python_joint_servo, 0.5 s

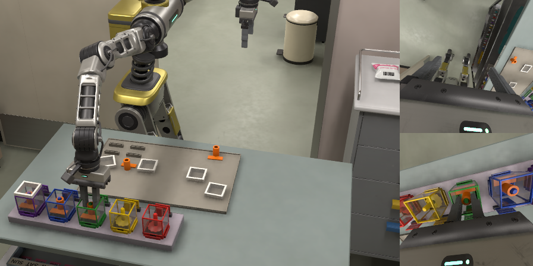R joints 21 108 -84 47 -32 59 17, 89 -796 88, 0 -11 -99, -100 0 0, 21. L joints 121 3 -95 78 -59 94 -106, 400 -53 307, 0 0 -100, 0 -100 0, 110. Torso joints 458. Base. Camera 676 -1867 1123, -20 80 -56, 97 24 0
right.servo_j([0.371, 1.884, -1.463, 0.822, -0.564, 1.027, 0.299])
right.gripper.move(0.021)
left.servo_j([2.115, 0.054, -1.652, 1.356, -1.030, 1.641, -1.843])
left.gripper.move(0.110)
torso.move(0.458)
base.move(0.000, 0.000, 0.000)

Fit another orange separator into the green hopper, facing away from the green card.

right.servo_j([0.374, 1.876, -1.466, 0.809, -0.560, 1.037, 0.293])
right.gripper.move(0.032)
left.servo_j([2.115, 0.056, -1.652, 1.357, -1.030, 1.641, -1.843])
